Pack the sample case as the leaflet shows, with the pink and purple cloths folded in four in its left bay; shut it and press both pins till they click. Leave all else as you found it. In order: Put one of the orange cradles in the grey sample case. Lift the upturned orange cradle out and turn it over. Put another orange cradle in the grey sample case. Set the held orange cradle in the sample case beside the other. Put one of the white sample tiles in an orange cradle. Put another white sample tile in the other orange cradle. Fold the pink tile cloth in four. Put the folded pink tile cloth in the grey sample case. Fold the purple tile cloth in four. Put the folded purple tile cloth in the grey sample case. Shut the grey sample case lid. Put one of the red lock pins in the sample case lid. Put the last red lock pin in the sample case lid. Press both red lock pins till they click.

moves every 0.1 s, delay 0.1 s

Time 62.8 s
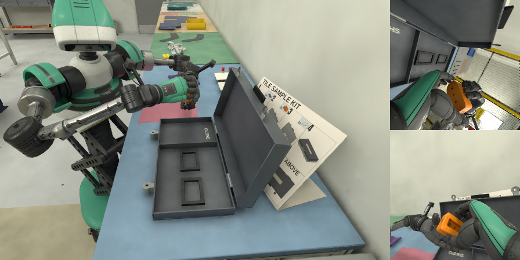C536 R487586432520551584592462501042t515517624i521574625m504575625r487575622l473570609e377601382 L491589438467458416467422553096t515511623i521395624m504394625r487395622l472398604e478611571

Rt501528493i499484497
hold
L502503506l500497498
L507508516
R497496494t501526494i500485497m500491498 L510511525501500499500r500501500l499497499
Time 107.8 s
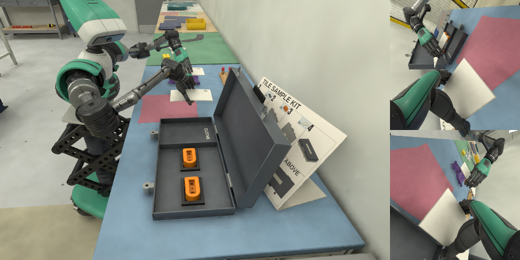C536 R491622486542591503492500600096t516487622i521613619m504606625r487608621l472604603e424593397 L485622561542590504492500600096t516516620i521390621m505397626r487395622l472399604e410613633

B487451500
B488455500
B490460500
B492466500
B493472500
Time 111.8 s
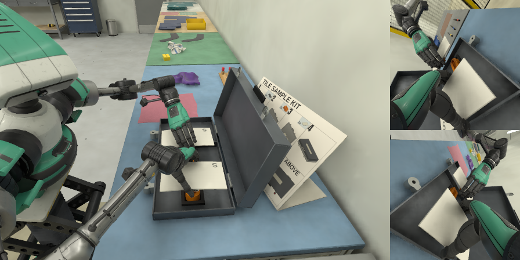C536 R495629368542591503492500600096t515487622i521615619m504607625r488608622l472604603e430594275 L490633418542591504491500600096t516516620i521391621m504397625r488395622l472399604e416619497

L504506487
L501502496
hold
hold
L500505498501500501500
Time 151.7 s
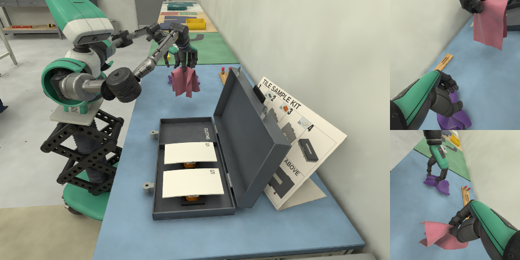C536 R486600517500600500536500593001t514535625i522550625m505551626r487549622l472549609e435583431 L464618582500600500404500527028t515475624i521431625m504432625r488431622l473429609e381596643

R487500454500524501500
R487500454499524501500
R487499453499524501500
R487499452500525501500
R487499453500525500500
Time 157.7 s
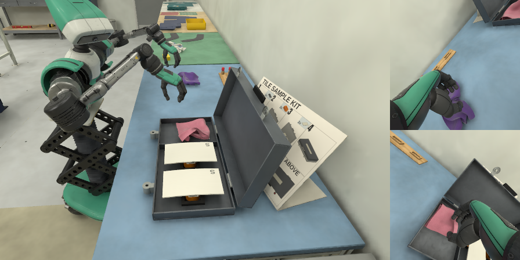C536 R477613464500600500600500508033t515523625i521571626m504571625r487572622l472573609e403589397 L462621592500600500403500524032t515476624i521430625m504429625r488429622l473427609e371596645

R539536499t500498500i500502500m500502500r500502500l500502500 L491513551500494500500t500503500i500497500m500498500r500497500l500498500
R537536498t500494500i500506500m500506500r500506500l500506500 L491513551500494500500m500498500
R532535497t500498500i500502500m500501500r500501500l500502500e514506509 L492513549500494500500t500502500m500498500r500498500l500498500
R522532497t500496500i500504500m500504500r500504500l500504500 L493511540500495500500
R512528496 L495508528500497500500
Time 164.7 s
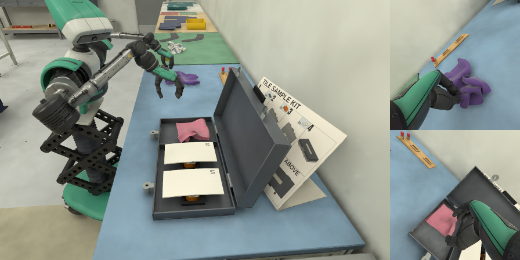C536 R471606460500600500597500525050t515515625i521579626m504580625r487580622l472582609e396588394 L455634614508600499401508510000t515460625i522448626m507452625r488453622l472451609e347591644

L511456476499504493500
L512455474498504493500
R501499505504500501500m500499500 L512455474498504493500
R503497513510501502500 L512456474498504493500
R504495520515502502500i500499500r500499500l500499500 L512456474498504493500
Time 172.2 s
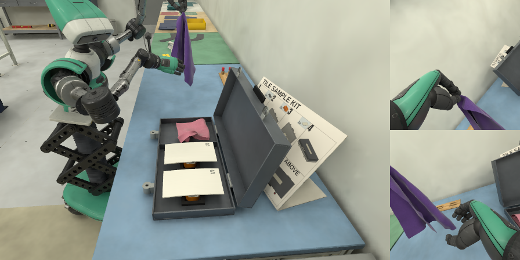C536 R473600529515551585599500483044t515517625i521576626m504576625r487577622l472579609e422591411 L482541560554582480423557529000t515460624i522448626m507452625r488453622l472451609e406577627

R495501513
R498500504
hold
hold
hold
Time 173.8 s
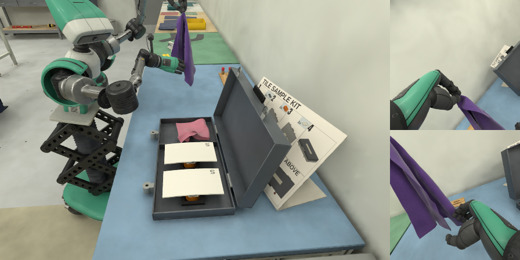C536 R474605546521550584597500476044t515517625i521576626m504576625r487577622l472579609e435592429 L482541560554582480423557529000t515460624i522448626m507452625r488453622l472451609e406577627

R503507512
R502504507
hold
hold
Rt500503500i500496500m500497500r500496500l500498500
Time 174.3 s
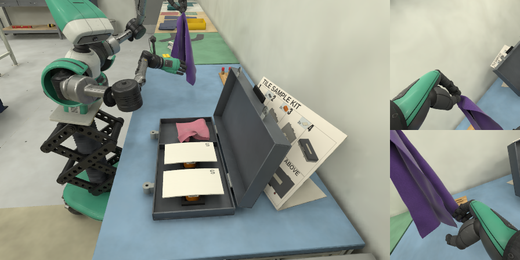C536 R476609552521550584597500476044t515517625i521576626m504576625r487577622l472579609e437593433 L482541560554582480423557529000t515460624i522448626m507452625r488453622l472451609e407577626

Rt500505500i500494500m500495500r500494500l500496500
Ri500494500m500495500r500494500l501496500
Rt500505500i500494500m500495500r500494500l501495500
Rt500504500i500494500m500495500r500494500l500495500
Rt500505500i500494500m500495500r500494500l500496500
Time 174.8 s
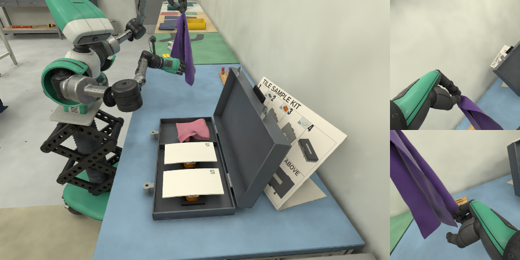C536 R476609552521550584597499476033t515522625i521569626m504570625r487570622l473574609e437593433 L482541560554582480423557529000t515460624i522448626m507452625r488453622l472451609e406577627

Rt500505500i500494500m500495500r500494500l500496500
Rt499505500i500494500m500495500r500494500l500495500
Rt499505500i500493500m500495500r500494500l500495500
Rt500505500i500493500m500495500r500494500l500495500
Rt500505500i500493500m500495500r500494500l500494500
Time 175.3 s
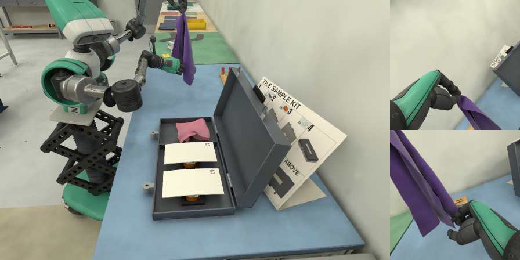C536 R476609552521550584597499476016t515529625i521560626m504562625r487561622l472567609e437593433 L482541560554582480423557529000t515460624i522448626m507452625r488453622l472451609e406577627

Rt500505500i500493500m500495500r500494499l500494500
Rt500505500i500493499m500495500r500494499l500494500
Rt500506500i500493498m500495500r500494500l500494500
Rt500506500m500495500r500495500l500494500
Rt500507500m500495500r500496500l500494500
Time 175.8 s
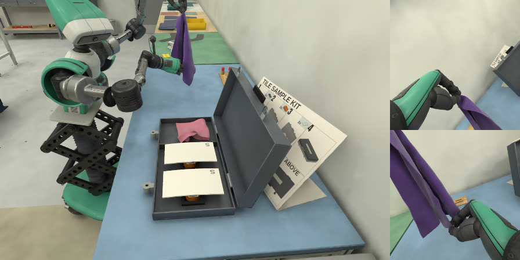C536 R476609552521550584597499476001t515536625i521550626m504554626r487551622l472558610e437593433 L482541560554582480423557529000t515460624i522448626m507452625r488453622l472451609e406577627

Rt501509499m500494500l501494500
Rt501510497m500498499l501495500
Rt503523491i498488495m501495497
Rt505535483i497481491m501492495
Rt506537480i498478490m501490495
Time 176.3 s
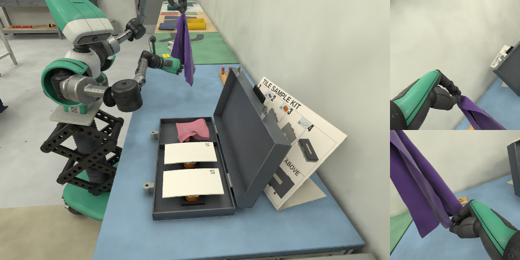C536 R476609552521550584597499476000t514540626i521551626m504550626r487547622l473550610e437593433 L482541560554582480423557529000t515460624i522448626m507452625r488453622l472451609e407577627

hold
hold
hold
hold
hold
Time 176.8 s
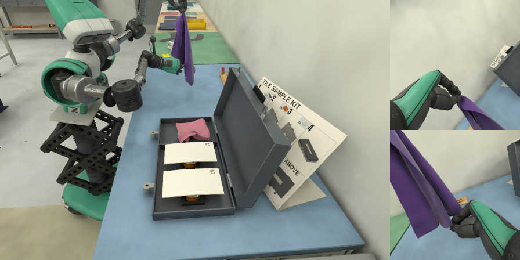C536 R476609552521550584597499476000t514543624i521550625m505549625r487547622l473549610e437593433 L482541560554582480423557529000t515460624i522448626m507452625r488453622l472451609e407577627

hold
hold
hold
R501491490496499497500 L499503502
R503481479491497494500 L499508503501500501500
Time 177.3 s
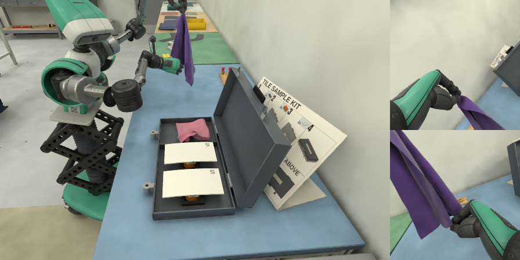C536 R476609552521550584597499476000t514543624i521550625m505549625r487547622l473549610e437593433 L482541560554582480423557529000t515460624i522448626m507452625r488453622l472451609e406577627

R504473471488496492500e485477475 L499510503
R504471468487495491500e482477474 L499509503500500501500
R505469467487495490500e480479474 L500509503500500501500
R505468468486495490500 L500510503
R505466470486495490500 L500511504501500502500
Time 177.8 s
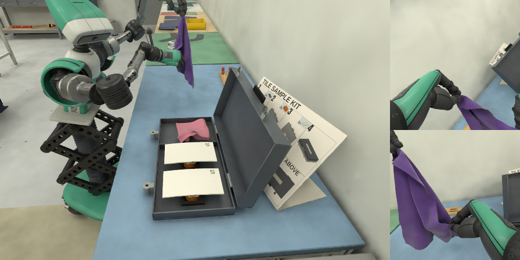C536 R478598539523561576597484484000t514544624i521550625m505549625r487547622l473549610e430583422 L482545562553583480423556529000t515460624i522448626m507452625r488453622l472451609e405580629

R505464474487495490500 L499512505
R505466479487495490500 L499513505501501502500
R504468483486495490500 L500513505
R504469485486495490500e491485497 L500514505500500501500
R504467486487495490500e491484498 L500514504500500502500
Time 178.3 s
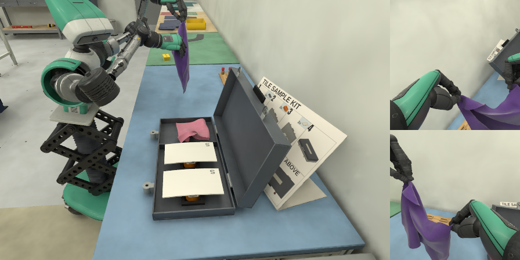C536 R481579524530575560593462501000t514544624i521550625m505550626r487547622l473549610e422576415 L482552564550584481421554531000t515460624i522448626m507452625r488453622l472451609e403583631

R504466487487495490500 L499513504501500502500
R503465488486495490500 L499512504
R504465489486495490500 L500510504501500501500
R504464490486495490500 L500507503
R504464490486495489500 L500506502500500501500
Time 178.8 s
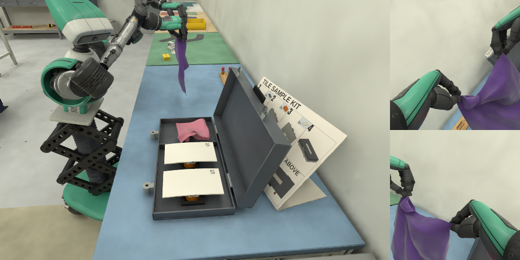C536 R483563517538581545585450518000t513544624i521550625m505550626r487547622l473549610e419568415 L482559566548586482420552531000t515460624i522448626m507452625r488453622l472451609e400586634

R503465489487495490500e495485505 L499506502
R503469490489496491500 L499507502500500501500
R502475493491497493500 L499506502
R501486496495498496500 L500504501
hold
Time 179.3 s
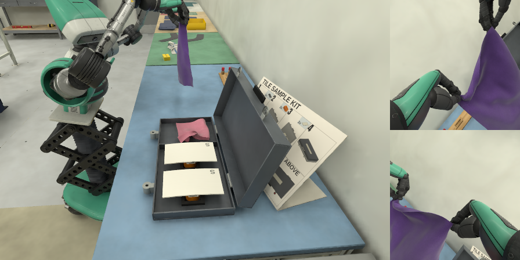C536 R486546511549582530573443537000t513544624i521550625m505550626r487547622l473549610e418562418 L482563568547586482419550531000t515460624i522448626m507452625r488453622l472451609e398588635

hold
R500500500
hold
hold
hold
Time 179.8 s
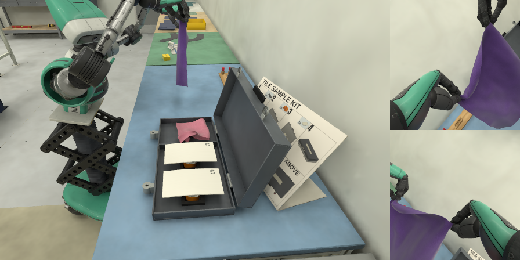C536 R486544510550582528572443540000t513544624i521550625m505550626r487547622l473549610e418562418 L482563568547587482419550531000t515460624i522448626m507452625r488453622l472451609e398588635

hold
hold
hold
hold
hold
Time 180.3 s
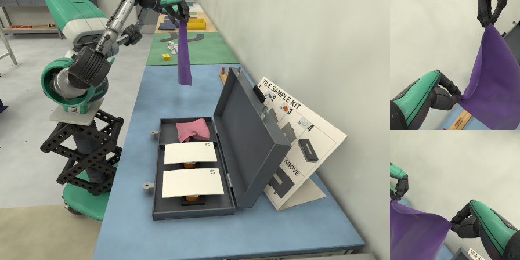C536 R486544510550582528572443540000t513544624i521550625m505550626r487547622l473549610e418562418 L482563568547587482419550531000t515460624i522448626m507452625r488453622l472451609e398588635

hold
hold
hold
Lt505465482i497522490m497509495
Lt503476488i498511495m497503497r499494500l499495501
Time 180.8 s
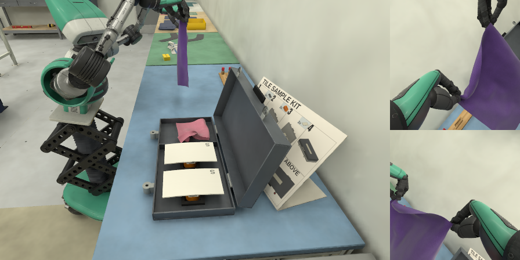C536 R486544510550582528572443540000t513544624i521550625m505550626r487547622l473549610e418562418 L482563568547587482419550531000t515460624i522448626m507452625r488453622l472451609e398588635

Lt502498497i499497499m498488500r499487501l499488501
Lt502515500i500486500m501482500r499479500l500482500
Lt502519501i500484500m501486500r500484500l501483499
Lt501518501i500485499m501488500r501490499
Lt500507501i500494499
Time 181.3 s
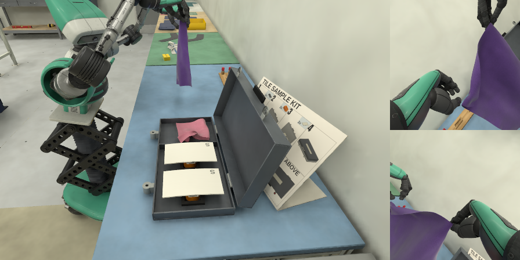C536 R486544510550582528572443540000t513544624i521550625m505550626r487547622l473549610e418562418 L482563568547587482419550531018t515470624i521436626m504437625r487434622l472433610e398588635

Lt500501501m500496501
L499499501t500501500i500498500m500497500r500497500l500497500
L497496508t500502500i500497500m500497500r500496500l500496500
R500499501 L495493515t500502500i500498500r500498500l500497500
R499497505 L494493517t500505500i500496500m500495500r500496500l500495500
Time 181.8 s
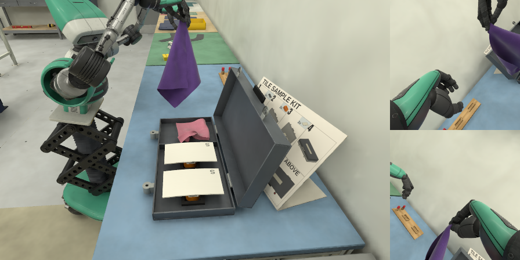C536 R486544510550582528572443540000t513544624i521550625m505550626r487547622l473549610e418562418 L481563569547587482419550531034t515478624i521428625m504429625r487428621l472426609e397588635

R498495510 L494497516t500503500i500497500m500497500r500497500l500497500
R498494512 L496502512496499503500t500503500i500497500m500497500r500496500l500497500
R499494511 L498507508492499506500r500498500
R500496507 L499512505488499509500
L499515505486498510500t500501500
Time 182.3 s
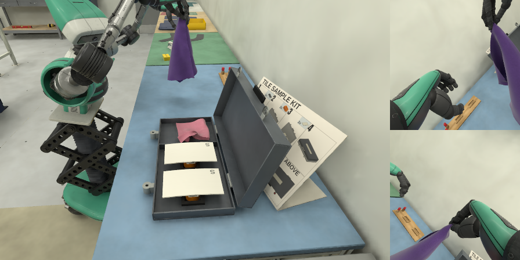C536 R486541515550582528572443540000t513544624i521550625m505550626r487547622l473549610e419560422 L479562576544587477417549528043t515482624i521424625m504424625r487423621l472421609e393589638

L499517504485498510500e488507506
L499519503485498510500e487507506
L499521503485498510500e486507506
L500522503485498510500e487506505
L500521503484498511500
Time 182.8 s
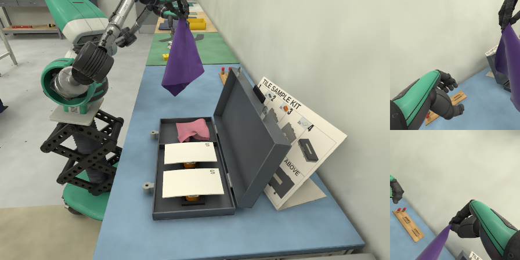C536 R486541515550582528572443540000t513544624i521550625m505550626r487547622l473549610e419559423 L478571577531585457409540514044t515483624i521424625m504424625r487423621l472421609e387593641

L499521502484498511500
L499521502485498510500
L499522503486498510500
L499522503485498510500
L499522502485498510500
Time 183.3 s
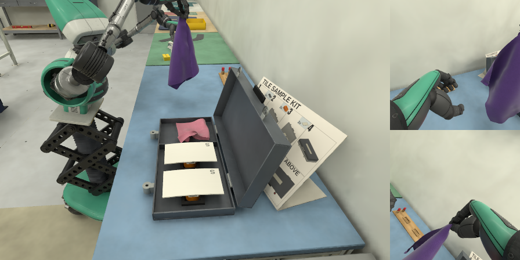C536 R486541515550582528572443540000t513544624i521550625m505550626r487547622l473549610e419559423 L477583577516573434403522500044t515483624i521424625m504424625r487423621l472421609e380596643

L499522502485498510500
L499521502485498510500
L499519502487499509500
L499516502490499507500
L499509501494499504500
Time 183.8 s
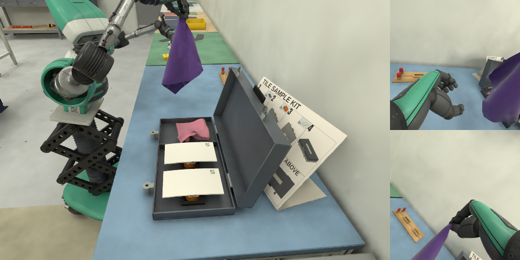C536 R486541515550582528572443540000t513544624i521550625m505550626r487547622l473549610e419559423 L477594578508554416400504494044t515483624i521424625m504424625r487423621l472421609e373598644

hold
hold
hold
hold
hold
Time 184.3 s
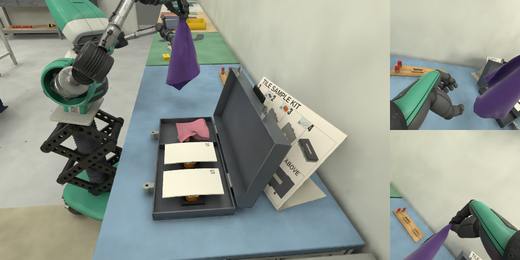C536 R486541515550582528572443540000t513544624i521550625m505550626r487547622l473549610e419559423 L476596578507550414400500493044t515483624i521424625m504424625r487423621l472421609e372598645

hold
hold
hold
hold
hold
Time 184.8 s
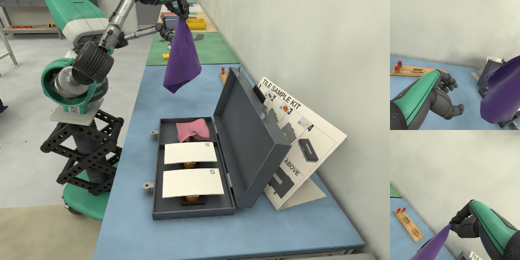C536 R486541515550582528572443540000t513544624i521550625m505550626r487547622l473549610e419559423 L476596578506550414400500493044t515483624i521424625m504424625r487423621l472421609e372598645

hold
hold
hold
hold
hold
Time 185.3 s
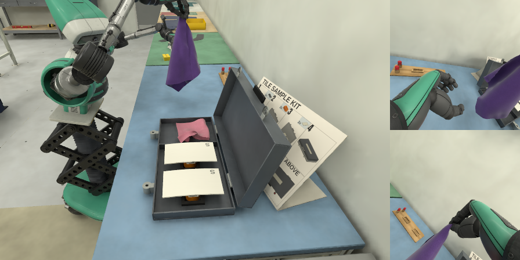C536 R486541515550582528572443540000t513544624i521550625m505550626r487547622l473549610e419559423 L476596578506550414400500493044t515483624i521424625m504424625r487423621l472421609e372598645

hold
hold
hold
hold
hold
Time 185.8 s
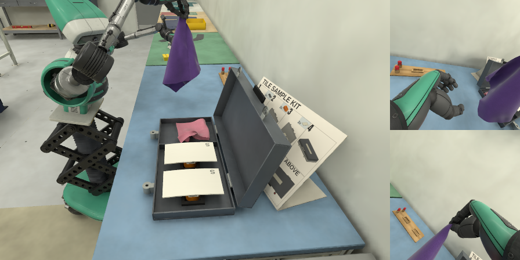C536 R486541515550582528572443540000t513544624i521550625m505550626r487547622l473549610e419559423 L476596578506550414400500493044t515483624i521424625m504424625r487423621l472421609e372598645

hold
hold
hold
hold
hold
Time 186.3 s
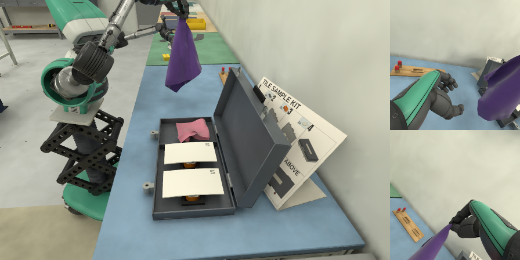C536 R486541515550582528572443540000t513544624i521550625m505550626r487547622l473549610e419559423 L476596578506550414400500493044t515483624i521424625m504424625r487423621l472421609e372598645

hold
hold
hold
hold
hold
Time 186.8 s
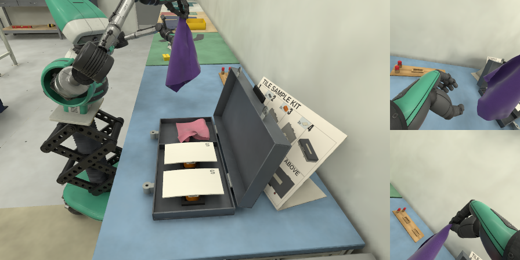C536 R486541515550582528572443540000t513544624i521550625m505550626r487547622l473549610e419559423 L476596578506550414400500493044t515483624i521424625m504424625r487423621l472421609e372598645

hold
hold
hold
hold
hold
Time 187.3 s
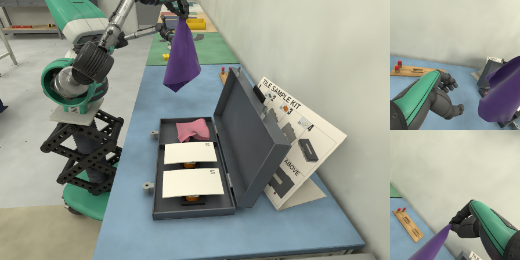C536 R486541515550582528572443540000t513544624i521550625m505550626r487547622l473549610e419559423 L476596578506550414400500493044t515483624i521424625m504424625r487423621l472421609e372598645

hold
hold
hold
hold
hold
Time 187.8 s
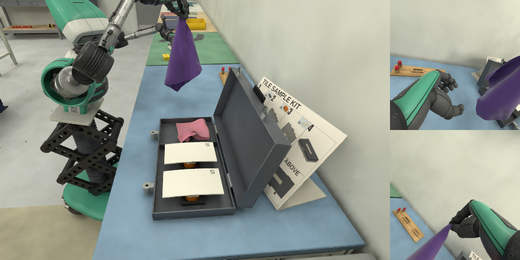C536 R486541515550582528572443540000t513544624i521550625m505550626r487547622l473549610e419559423 L476596578506550414400500493044t515483624i521424625m504424625r487423621l472421609e372598645

hold
hold
hold
hold
hold
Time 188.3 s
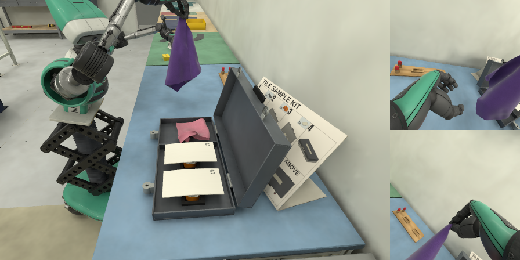C536 R486541515550582528572443540000t513544624i521550625m505550626r487547622l473549610e419559423 L476596578506550414400500493044t515483624i521424625m504424625r487423621l472421609e372598645

hold
hold
hold
hold
hold
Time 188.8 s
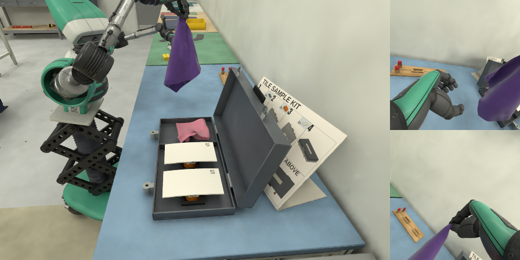C536 R486541515550582528572443540000t513544624i521550625m505550626r487547622l473549610e419559423 L476596578506550414400500493044t515483624i521424625m504424625r487423621l472421609e372598645

hold
hold
L503498486500495500500t500499500r500501500l500501500
L507496472500490501500i500501500m500501500r500502500
L509493459500486500500t500495499i500502500
L510492453500483500500t500498500m500502500r500502500l500502500
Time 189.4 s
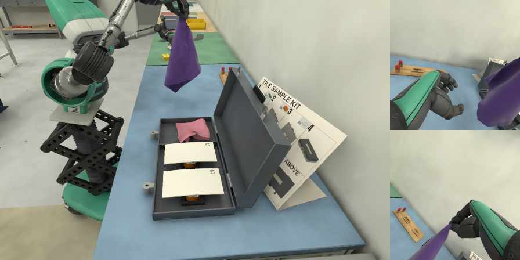C536 R486541515550582528572443540000t513544624i521550625m505550626r487547622l473549610e419559423 L478595573512550414401500486043t515482624i521424625m504424625r487424621l472422609e375599644

L511491450500482500500t500496500m500501500e540502488
L512492450500481500500t501490499i500505500m500503500r500502500l500502500e548499482
L512491450500481499500t500499500i500501500m499500500r500501500
L512491452500482499500t500494499i500504500m500503500r500501500
L509493461500485499500t499505500i500499500m500501500
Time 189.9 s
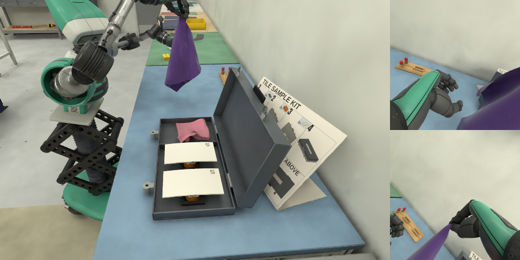C536 R486541515550582528572443540000t513544624i521550625m505550626r487547622l473549610e419559423 L486591548539551423411500455031t516474624i521429625m504427625r487427621l472424609e396599636

L507495472500489500500
L503498486500494500500t500505501
hold
L499500500
hold
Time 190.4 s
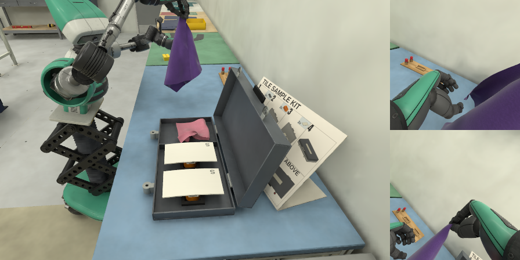C536 R486541515550582528572443540000t513544624i521550625m505550626r487547622l473549610e419559423 L489589536551550430419500441036t515479624i521428625m504428625r487427621l472424609e411599626

hold
hold
hold
hold
hold
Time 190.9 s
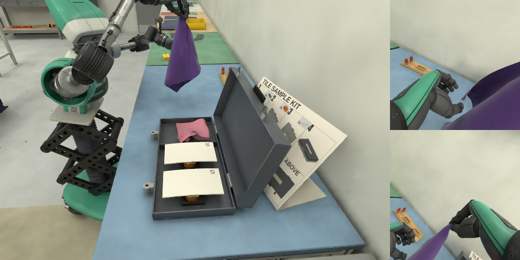C536 R486541515550582528572443540000t513544624i521550625m505550626r487547622l473549610e419559423 L489589536551550430419500441036t515479624i521428625m504428625r487427621l472424609e411599625

hold
hold
hold
hold
hold
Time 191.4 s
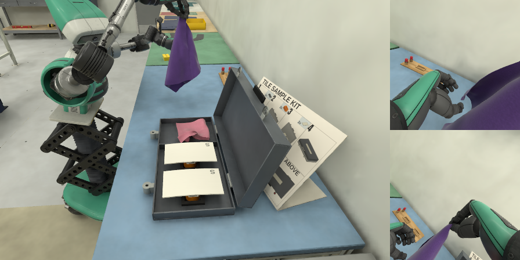C536 R486541515550582528572443540000t513544624i521550625m505550626r487547622l473549610e419559423 L489589536551550430419500441036t515479624i521428625m504428625r487427621l472424609e411599626

hold
hold
hold
L505504493500494500500
L510509486500488500500
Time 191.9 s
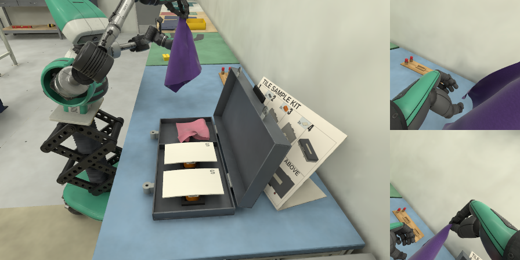C536 R486541515550582528572443540000t513544624i521550625m505550626r487547622l473549610e419559423 L490589536552550431420500440036t515479624i521428625m504428625r487427621l472424609e411599626

L512511483500489500500
L512510485500494500500e515499482
L511509487
L509508489
L505506493
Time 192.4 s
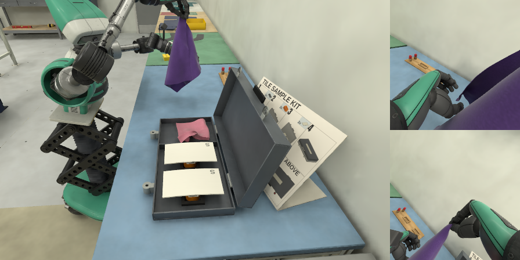C536 R486541515550582528572443540000t513544624i521550625m505550626r487547622l473549610e419559423 L496594529560550438428500431036t515479624i521428625m504428625r487427621l472424609e420599616

L502501498
L500499500
Lt500497500i500502500m500502500r500503500l501503500
Lt500494500i500504500m500504500r500505500l501505500
Li500504500m500504500l500505500
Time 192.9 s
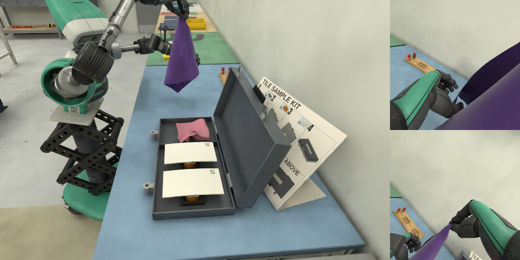C536 R486541515550582528572443540000t513544624i521550625m505550626r487547622l473549610e419559423 L497596527560550438428500431033t515477625i521429625m504429625r487429621l472426609e421600614

Lt500495500i500504500m500504500r500505500l500505500
Lt500496500i500504500m500504500r500505500l500505500
Lt500496500i500504500m500504500r500505500l500505500
Lt500496500i500504500m500504500r500505500l500505500
Lt500496500i500504500m500504500r500505500l500505500
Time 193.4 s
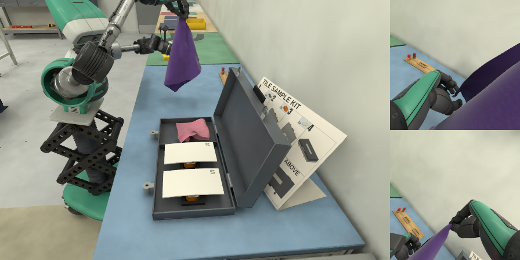C536 R486541515550582528572443540000t513544624i521550625m505550626r487547622l473549610e419559423 L497596527560550438428500431019t515470625i521435625m504435625r487437621l472434609e421600614

Lt500495500i500504500m500504500r500505500l500505500
Lt500495500i500504500m500504500r500505500l500505500
Lt500495500i500504500m500504500r500505500l500505500
Lt500495500i500505500m500504500r500505500l500505500
Lt499495500i500505500m500504500r500505500l500505500
